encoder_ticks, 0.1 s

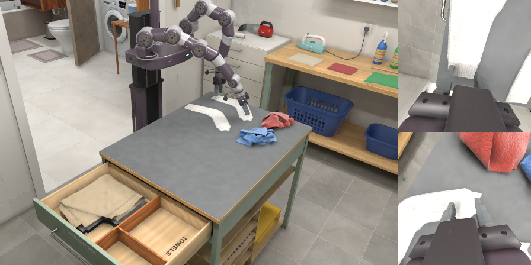R joints -30 81 20 37 20 19 -32, 576 139 887, 30 30 -90, 71 -71 0, 47. L joints 12 38 56 97 -1 -11 -3, 293 239 885, 1 0 -100, 14 -99 0, 49. Torso joints 878. Base. Camera 1504 -1593 1911, -51 68 -52, 79 62 4
1706,2965,2270,2469,2272,2265,1683,47,2186,2478,2685,3155,2042,1918,2008,49,878,0,0,2048

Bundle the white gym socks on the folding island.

1705,3042,2217,2417,2249,2289,1709,47,2194,2514,2691,3125,2042,1906,2000,49,878,0,0,2048
